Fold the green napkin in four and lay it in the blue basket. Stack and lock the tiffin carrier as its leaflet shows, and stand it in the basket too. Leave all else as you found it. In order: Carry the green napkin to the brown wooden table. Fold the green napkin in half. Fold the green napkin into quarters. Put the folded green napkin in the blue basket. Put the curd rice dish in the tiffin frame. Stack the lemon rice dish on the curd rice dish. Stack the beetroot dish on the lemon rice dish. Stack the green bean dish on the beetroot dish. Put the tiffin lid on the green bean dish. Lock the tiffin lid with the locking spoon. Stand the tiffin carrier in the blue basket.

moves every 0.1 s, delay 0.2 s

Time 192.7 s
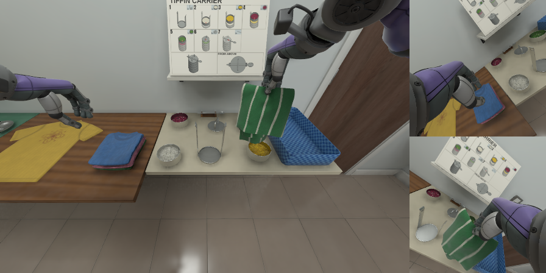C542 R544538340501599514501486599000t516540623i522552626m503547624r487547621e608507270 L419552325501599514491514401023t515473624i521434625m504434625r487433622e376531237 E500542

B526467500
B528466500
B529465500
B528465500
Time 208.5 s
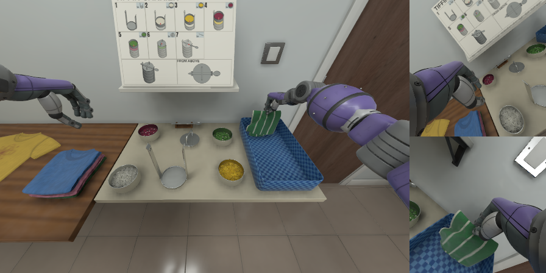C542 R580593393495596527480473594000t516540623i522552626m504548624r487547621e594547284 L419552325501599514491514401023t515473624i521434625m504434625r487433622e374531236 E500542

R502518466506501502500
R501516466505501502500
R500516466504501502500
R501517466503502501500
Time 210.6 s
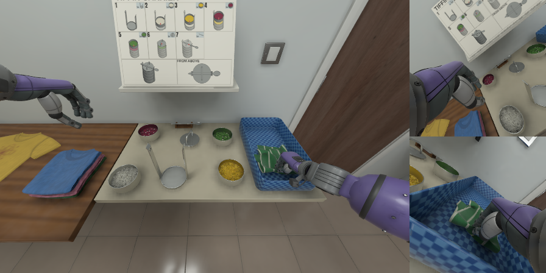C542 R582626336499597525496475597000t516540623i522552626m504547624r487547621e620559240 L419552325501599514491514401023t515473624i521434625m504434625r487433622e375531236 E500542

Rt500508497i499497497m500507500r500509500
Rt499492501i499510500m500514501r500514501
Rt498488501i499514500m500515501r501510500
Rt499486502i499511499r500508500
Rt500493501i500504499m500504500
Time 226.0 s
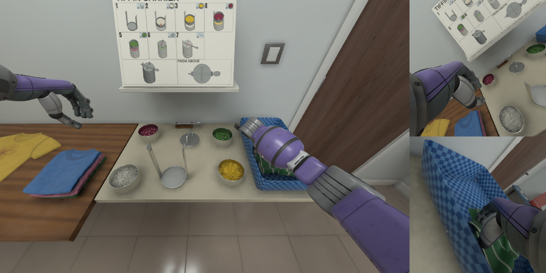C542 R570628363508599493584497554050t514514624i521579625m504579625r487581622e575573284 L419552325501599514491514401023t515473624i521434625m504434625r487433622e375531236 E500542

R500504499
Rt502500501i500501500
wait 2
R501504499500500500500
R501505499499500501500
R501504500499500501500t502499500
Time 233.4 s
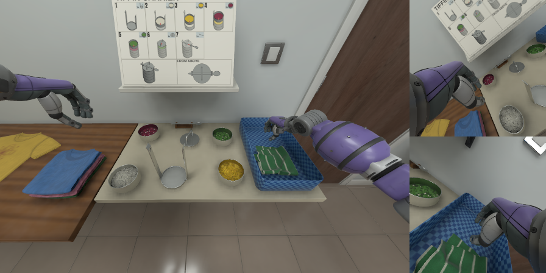C542 R578609372499598519496481598039t515520624i521574625m504574625r487575622e603564269 L419552325501599514491514401023t515473624i521434625m504434625r487433622e374531236 E500542

R491507494494517498500
R491506495495518498500
R491508495495518499500
R491508494494517499500
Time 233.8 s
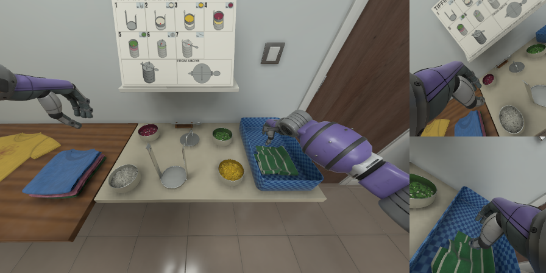C542 R574612370504599511519489598050t515514624i521579625m504579625r487580621e598566272 L419552325501599514491514401023t515473624i521434625m504434625r487433622e375531236 E500542

R491507494494517498500
R491508495495517498500
R491511495495516498500
R493515495495514499500
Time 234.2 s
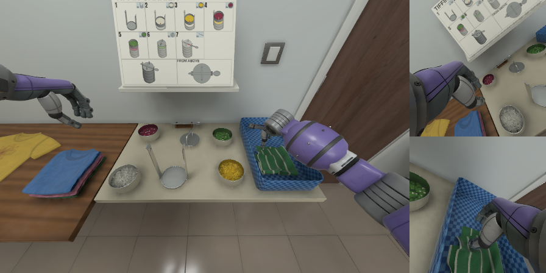C542 R570615367508600501544495590050t515514624i521579625m504579625r487580621e591569277 L419552325501599514491514401023t515473624i521434625m504434625r487433622e374531236 E500542

R495518497497509499500
R498519499
R499518500
R500517500500500500500
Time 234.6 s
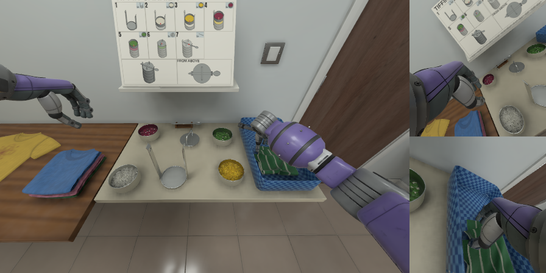C542 R568621365509599495558499581050t515514624i521579625m504579625r487580621e584572280 L419552325501599514491514401023t515473624i521434625m504434625r487433622e375531236 E500542

R500510500
hold
R500500500
hold
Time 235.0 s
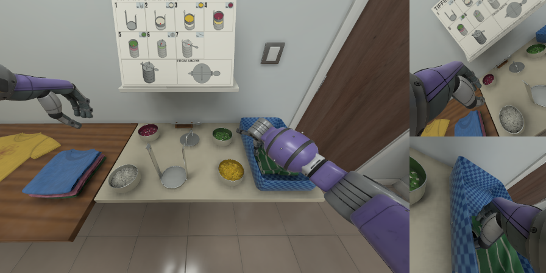C542 R568627365509599495558499581050t515514624i521579625m504579625r487580621e583573279 L419552325501599514491514401023t515473624i521434625m504434625r487433622e375531236 E500542

hold
R500502500
R500506500
R500508500
R500507499
hold
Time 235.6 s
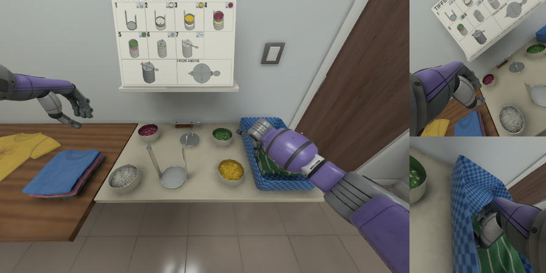C542 R568628365509599495558499581050t515514624i520579625m504579625r487580621e583574279 L419552325501599514491514401023t515473624i521434625m504434625r487433622e375531236 E500542

Ri501501500
R501505499499500500500t501500501
hold
Rt501500501
R500505499
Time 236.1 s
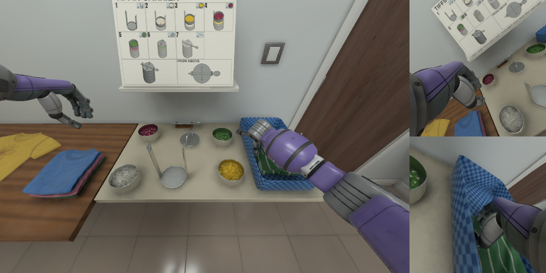C542 R568628365509600495558499581050t514514624i521579625m504579625r487580621e583574280 L419552325501599514491514401023t515473624i521434625m504434625r487433622e375531236 E500542

Rt502500500i501501501
hold
hold
Rt501502500i500499500m500499500r500496500
R500505499t501513498i499493499m500496499r500494500
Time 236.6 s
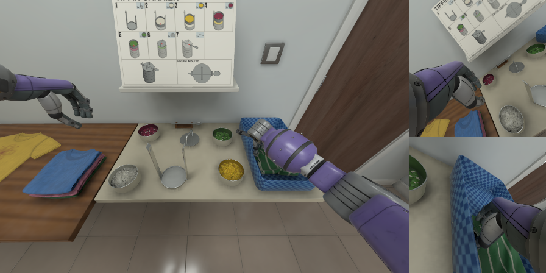C542 R568628366509599495558499581050t515514625i521579626m504579625r487580621e583574280 L419552325501599514491514401023t515473624i521434625m504434625r487433622e375531236 E500542

Rt502528494i499485497m500492498
R500504499t504541486i499476494m501487497r500496500
Rt504537485i500476494m501486497r500495500
Rt502518493i500486497m500489498r500493500
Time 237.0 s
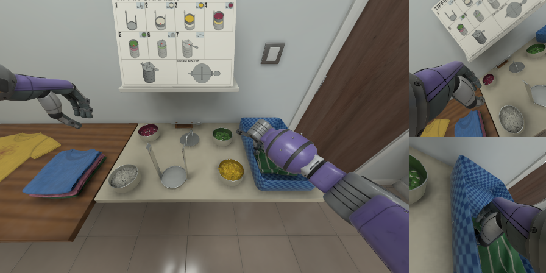C542 R568628365509599495558499581014t517539619i520565623m504571624r487574622e583574279 L419552325501599514491514401023t515473624i521434625m504434625r487433622e375531236 E500542

R500502500500500500500t500503501i500493499m500494500r500492500
R501504500t500499502i500494499m500497501r500492500
Rt500497502i500494499r500493500
Rt499495503i500497500m500499501r500494500
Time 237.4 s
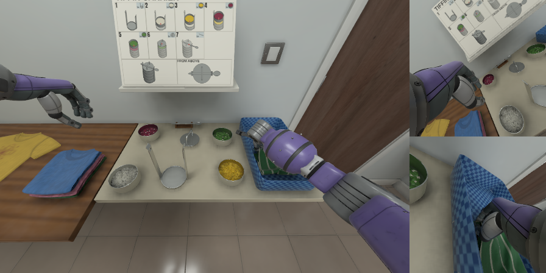C542 R568628365509599496558498581000t517548617i520559623m504562623r487565622e583574279 L419552325501599514491514401023t515473624i521434625m504434625r487433622e375531236 E500542

Rt500499502i500496500m500498501
Rt500500501
Rt501510496i500492498m500496499r500498500
R500505499500500499500t501509497i500493498m500496499r500497500
Rt501506498i500494499m500498499
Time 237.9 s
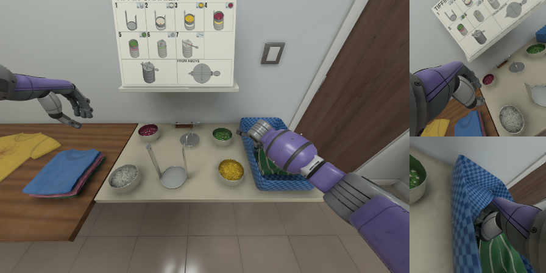C542 R568628366509600496558498581000t516544620i521557623m504559624r487559622e583574279 L419552325501599514491514401023t515473624i521434625m504434625r487433622e375531236 E500542

R499504498499500500500t501503500i500496500m500500501
Rt500500501i500498500r500498500
R500505499t500498501i500499500
Rt500497501i500499500r500498500
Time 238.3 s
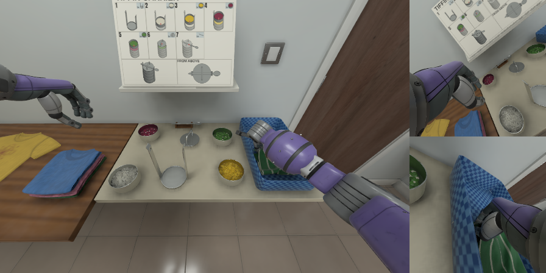C542 R568628366510599496558497581000t516544621i521556624m504557624r487556622e583574279 L419552325501599514491514401023t515473624i521434625m504434625r487433622e375531236 E500542

Rt500496502i500500501m500501501
Rt500496502i500501501
Rt500496501i500502501
Rt500495501r500499500
R500504498i500503501m500501500r500500501
R500502498t500493501i500505501m500503500r500504500
R500499499t500491501i500508501m500506500r500509500
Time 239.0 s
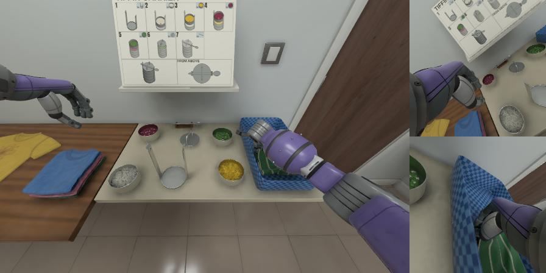C542 R568628366509599496558497581002t515539623i521555624m504558625r487554622e583574279 L419552325501599514491514401023t515473624i521434625m504434625r487433622e375531236 E500542

R501496499t500490501i500510501m500508501r500511499
R501489500t500492501i500509501r500509500
R500481501t500496500i500504500
R500474500500498500500
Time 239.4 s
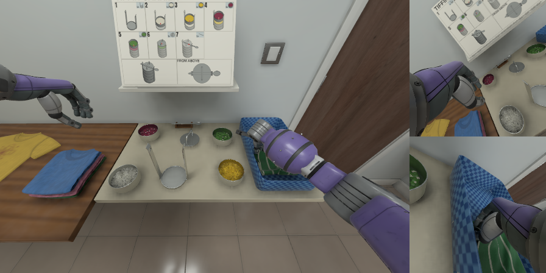C542 R568627365510599495558498581020t515530624i521564625m504565625r487563621e583573279 L419552325501599514491514401023t515473624i521434625m504434625r487433622e375531236 E500542

R501467500501496500500i500499500r500501500
R504466499503492501500
R505471498504487502500
R506476497505483502500e527489485
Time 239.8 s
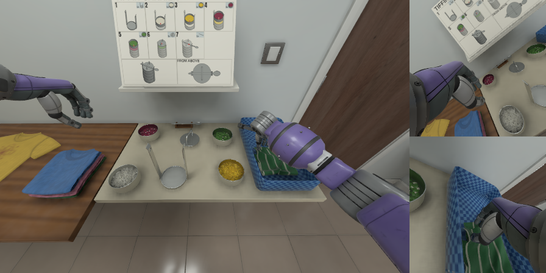C542 R568615365510600497555497584024t515527624i521567625m504566626r487566622e588570278 L419552325501599514491514401023t515473624i521434625m504434625r487433622e375531236 E500542

R506478498506482502500e527488484
R507479498506482502500
R507480498506482502500
R507479498506482501500
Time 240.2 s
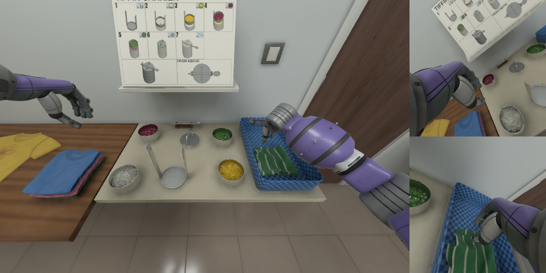C542 R571604365507600507533491594024t515527624i521566625m504566626r487567622e599565272 L419552325501599514491514401023t515473624i521434625m504434625r487433622e374531236 E500542

R505483498504485501500
R504487499503490501500
R502495500502496501500
hold
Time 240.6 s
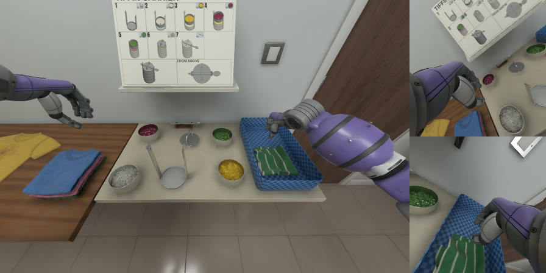C542 R573596364502599516510484598024t515527624i521566625m504566626r487567622e606562266 L419552325501599514491514401023t515473624i521434625m504434625r487433622e374531236 E500542

hold
hold
R499494495499499500500
R498487488
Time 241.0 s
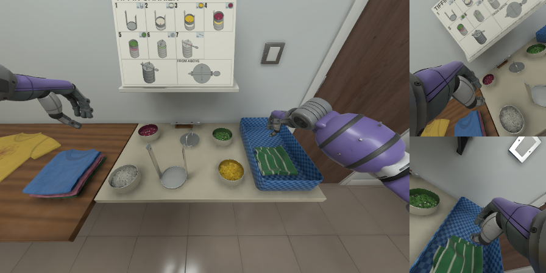C542 R573596364501599517508483598024t515527624i521566625m504566626r487567622e607561266 L419552325501599514491514401023t515473624i521434625m504434625r487433622e375531236 E500542

R498477480499498500500
R498471473499497500500
R497464469499496500500
R497464468499496500500
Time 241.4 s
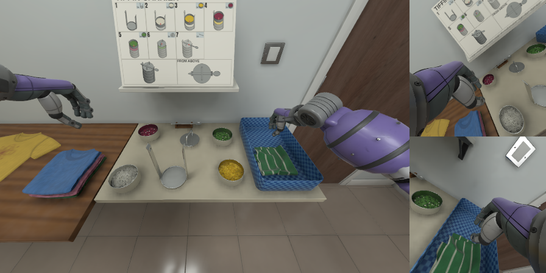C542 R572587356501599516505484599024t515527624i521566625m504566626r487567622e611557262 L419552325501599514491514401023t515473624i521434625m504434625r487433622e375531236 E500542

R497464468499496500500
R497464467498496501500
R497464468498496501500e512478486
R497462468499496500500e511477486
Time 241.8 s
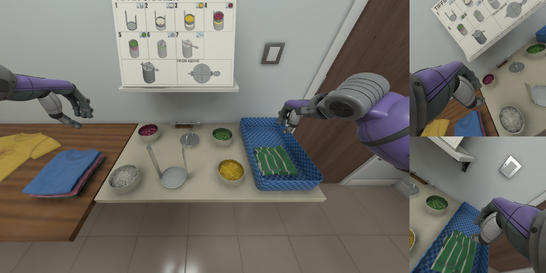C542 R571571342500599515499485599024t515527624i521566625m504566626r487567622e617550255 L419552325501599514491514401023t515473624i521434625m504434625r487433622e375531236 E500542

R497464468499497500500
R497468471498497500500
R497474478498497500500
R498482485
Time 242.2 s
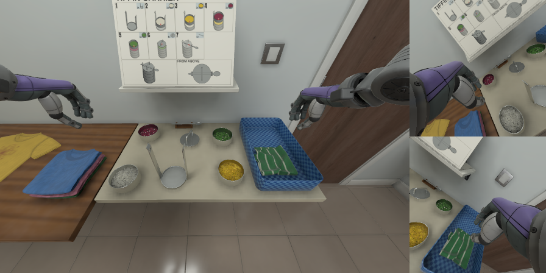C542 R570556329500599514494486599024t515527624i521566625m504566626r487567622e621541250 L419552325501599514491514401023t515473624i521434625m504434625r487433622e375531236 E500542

R500491492
hold
R500500500
hold
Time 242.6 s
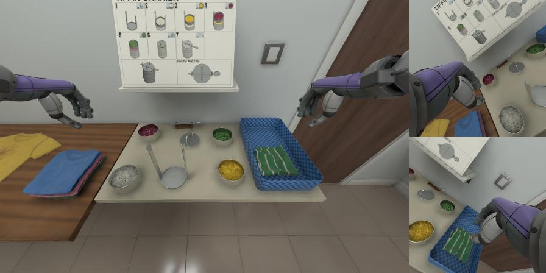C542 R569551325499599513493487599024t515527624i521566625m504566626r487567622e622539248 L419552325501599514491514401023t515473624i521434625m504434625r487433622e375531236 E500542

hold
hold
R500503500e500504500 L500503500e500504501
R500510501e499515503 L500511501499500500500e500512502
R500519501499499500500e499525505 L500520501e500518503
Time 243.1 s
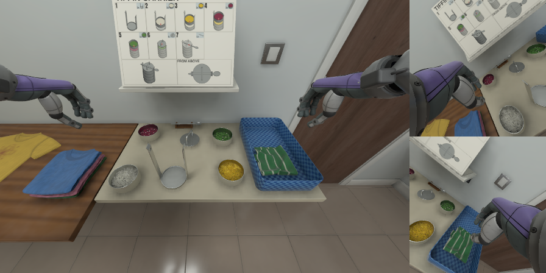C542 R569551325499599513493487599024t515527624i521566625m504566626r487567622e622540249 L419552325501599514491514401023t515473624i521434625m504434625r487433622e375532236 E500542

R500525501e499531505 L500524500e499522501
R500527500e499532504 L500526499e499522499
R500524499e499530504 L500524499e499521499
R500522500e499529504 L500522500e499519499
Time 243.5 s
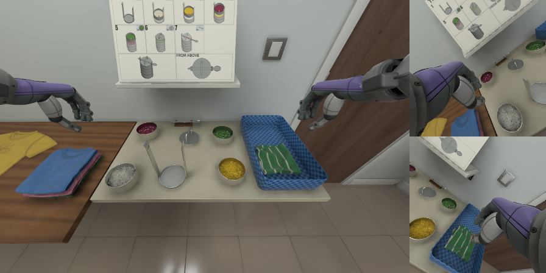C542 R569553322499599512492488599024t515527624i521566625m504566626r487567622e621544247 L418554323501599513491513401023t515473624i521434625m504434625r487433622e374533233 E500542

R500520500e499528504 L500520500e500518499
R500518500e499525504 L500517500e500516499
R500513499501501500500e498523506 L500514500e500516500
R500506499e498518506 L500507500501500500500e500512500
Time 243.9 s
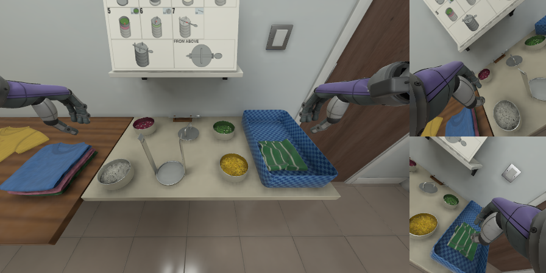C542 R569552320499599512492488599024t515527624i521566625m504566626r487567622e621546247 L418553320501599513491513401023t515473624i521434625m504434625r487433622e374530230 E500542

L500500500
hold
hold
hold
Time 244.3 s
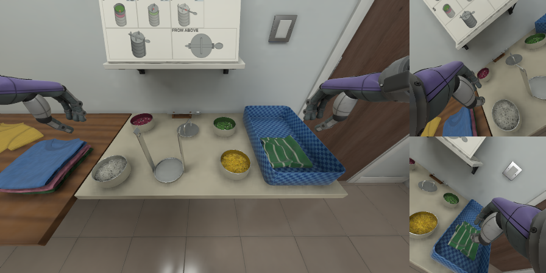C542 R569549318499599513493487599024t515527624i521566625m504566626r487567622e621545247 L419550319501599514491514401023t515473624i521434625m504434625r487433622e374529230 E500542

hold
B499503500
B496509500
B493517501
B490523501
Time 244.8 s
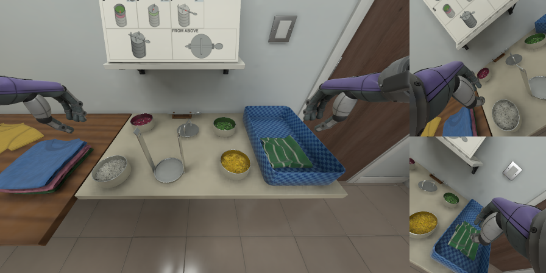C542 R569550318499599513493487599024t515527624i521566625m504566626r487567622e619545247 L418551319501599514491514401023t515473624i521434625m504434625r487433622e373529229 E500542

B487529501
B486532501
B486533501
B486532501
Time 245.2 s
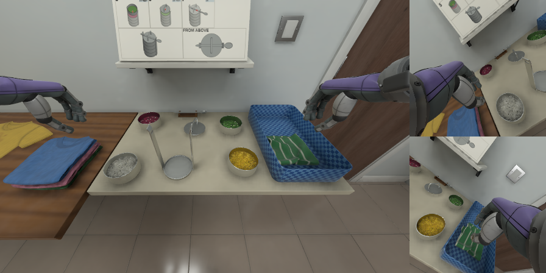C542 R569550318499599513493487599024t515527624i521566625m504566626r487567622e619545246 L419551319501599514491514401023t515473624i521434625m504434625r487433622e372529229 E500542

B487529501
B489526501
B492520501
B495513501
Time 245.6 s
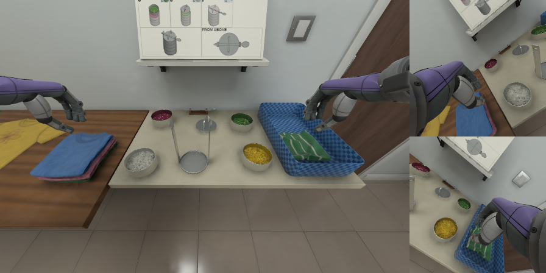C542 R569550318499599513493487599024t515527624i521566625m504566626r487567622e619545247 L419551319501599514491514401023t515473624i521434625m504434625r487433622e373529229 E500542

R501501501
hold
hold
hold
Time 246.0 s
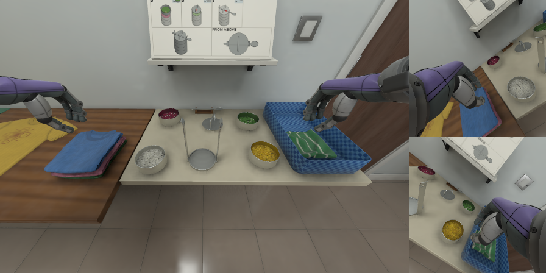C542 R569550318499599513493487599024t515527624i521566625m504566626r487567622e621546247 L419551319501599514491514401023t515473624i521434625m504434625r487433622e374529230 E500542

hold
hold
hold
L505507500501501500500t500499500i500501500m500501500r500501500
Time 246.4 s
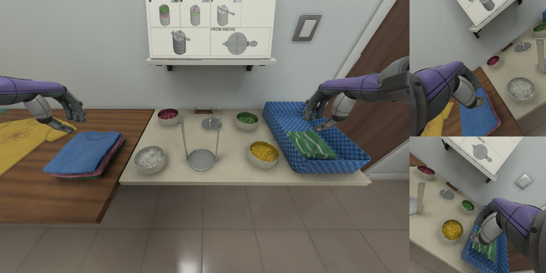C542 R569550318499599513493487599024t515527624i521566625m504566626r487567622e621546247 L419551319501599514491514401023t515473624i521434625m504434625r487433622e374529230 E500542

L510516500502503500500t500496499i500503499
L517527500503505499500t500499500i500501500
L523536499504507499500t500496500i500502500m500501500r500501500
L526540499505507499500t501492498i500504499m500502499
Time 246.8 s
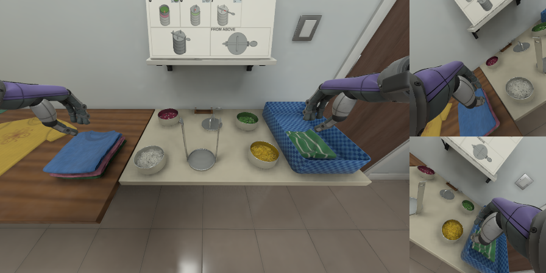C542 R569550318499599513493487599024t515527624i521566625m504566626r487567622e621546247 L422555319502599516489516402020t515471624i521436625m504435625r487434622e374527228 E500542

L528541499505507499500t500501500i500499500m500501500
L528542500505508498500i500498500m500499500
L527542500505508498500i500497501m500499501
L527541499504508499500
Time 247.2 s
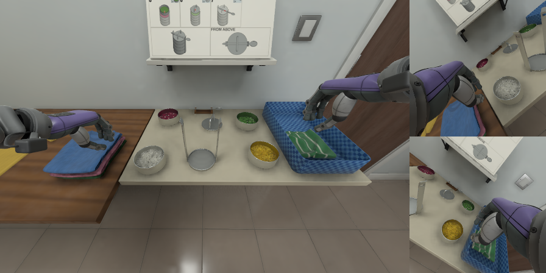C542 R569550318499599513493487599024t515527624i521566625m504566626r487567622e620546247 L433572319505597522479523405016t515467623i521437625m504436625r487435622e374532230 E500542

L525538499504507499500
L520531499504505499500
L513521500503504500500
L507510500
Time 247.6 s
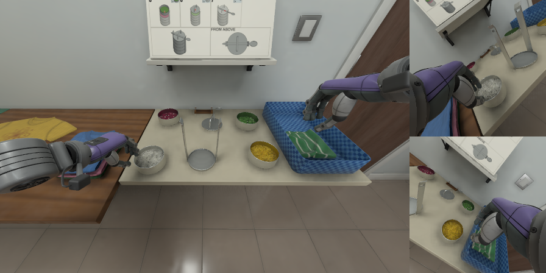C542 R569550318499599513493487599024t515527624i521566625m504566626r487567622e620546247 L444589319510596527469529409021t515471624i521435625m504435626r487435622e376544234 E500542

hold
hold
hold
hold
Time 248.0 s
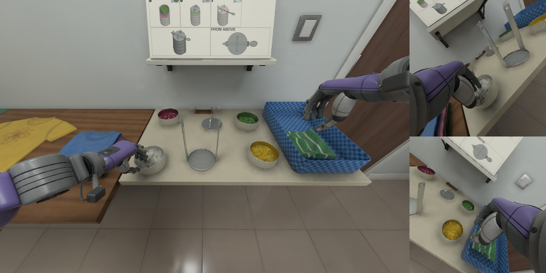C542 R569550318499599513493487599024t515527624i521566625m504566626r487567622e620546247 L447593319510595529467531411021t515471624i521435625m504435626r487435622e376546235 E500542

L499507501
L499514501500500499500t500498501i500503500m500504500r500503500
L500517500t500496501i500505500m500506500r500505500
L500515500i500505500m500506500r500505500
L499510500t500494500i500506500m500506500r500505500
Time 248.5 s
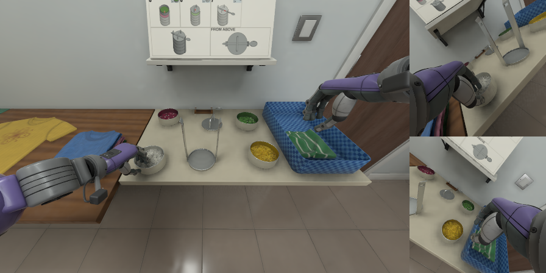C542 R569550318499599513493487599024t515527624i521566625m504566626r487567622e621546247 L447598319511595529467531411017t515470625i521437626m504438626r487437622e377548234 E500542

L500504500t500494500i500506500m500506500r500505500
Lt500494500i500506500m500506500r500505500
Lt500494499i500506499m500507499r500505500
Lt501492497i500505498m500504498r500507500
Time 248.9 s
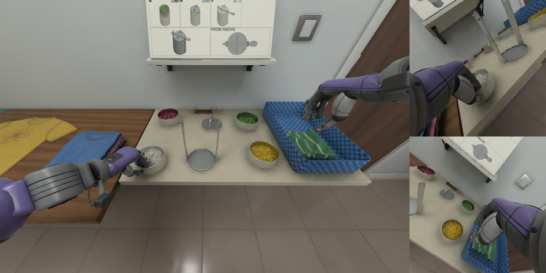C542 R569550318499599513493487599024t515527624i521566625m504566626r487567622e620546247 L446600319511595529467531411004t515464625i521444626m504444626r487443622e377550234 E500542

Lt503476489i499512494m501507496r501504498
Lt505462479i498520489m501509494r501508497
Lt506459476i498523488m501509495r501509496
Lr501507497
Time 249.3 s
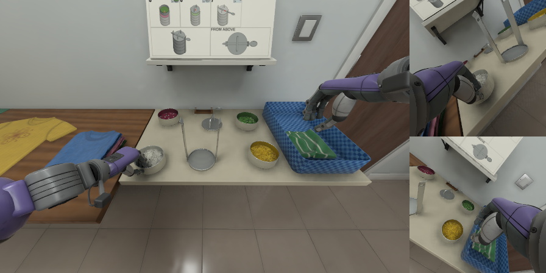C542 R569550318499599513493487599024t515527624i521566625m504566626r487567622e620546247 L446600319511595529467531411000t516460624i521447625m504449624r488446622e377550234 E500542

L500499500t504461477i498523487r501508496
L500491500502499499500t504462477i498525486
L500481501505500498500
L503467506
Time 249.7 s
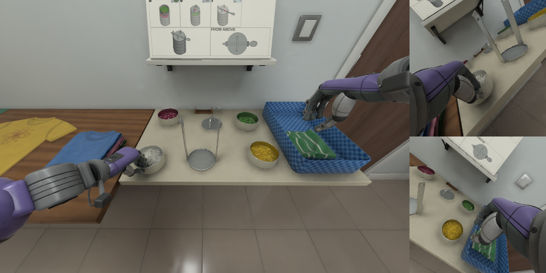C542 R569550318499599513493487599024t515527624i521566625m504566626r487567622e621546247 L446599319511595530467532411000t517459623i520446625m505450623r487448621e377549234 E500542

L506457511503500499500
L508451513
L508449513
L510449512t502463478i499527486m500507497e506500524
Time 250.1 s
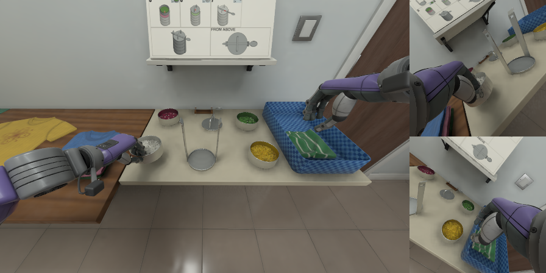C542 R569550318499599513493487599024t515527624i521566625m504566626r487567622e620546247 L448583323513593534468536412000t517459623i520445625m505450624r487449621e377546237 E500542

L512449512e508501529
L514450510501501500500e511504532
L516451509
L522455505
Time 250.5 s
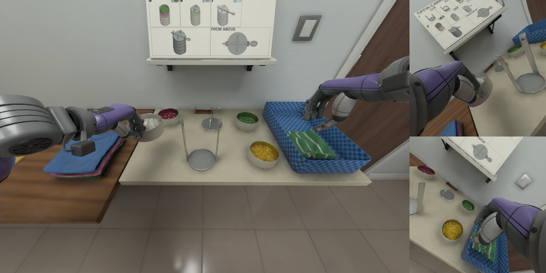C542 R569550318499599513493487599024t515527624i521566625m504566626r487567622e620545247 L453561328513593534467536413000t517459623i520445625m504450624r487449621e380547248 E500542

L528457502
L536465498501500500500t502464478i499527485m501506497
L542474494
L546486491
